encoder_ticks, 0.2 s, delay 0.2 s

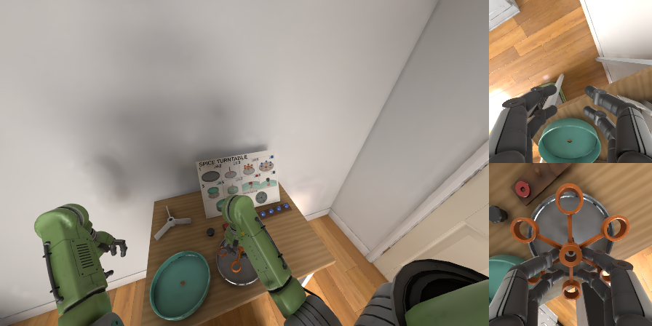R joints -23 -32 82 66 112 157 -109, 406 -59 108, 0 0 -100, -43 -90 0, 30, tips 18 -22 147, 18 24 147, -18 17 145, -18 -18 145. L joints 28 -15 82 46 119 149 -109, 451 396 118, -1 0 -100, 94 -34 0, 42, tips 19 29 146, 18 -29 146, -18 -29 146, -18 29 146. Torso joints 744. Base. Camera 118 -16 754, 77 -16 -61, -20 -98 0
1785,1679,2987,2800,3322,3834,805,30,18,-22,147,18,24,147,-18,17,145,-18,-18,145,2370,1874,2986,2568,3403,3743,808,42,19,29,146,18,-29,146,-18,-29,146,-18,29,146,744,0,0,2048

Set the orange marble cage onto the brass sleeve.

1784,1674,2954,2803,3402,3740,885,15,18,-20,146,18,20,146,-18,20,146,-18,-20,146,2370,1875,2984,2569,3404,3743,808,43,19,29,146,18,-30,147,-18,-29,146,-18,30,146,744,0,0,2048
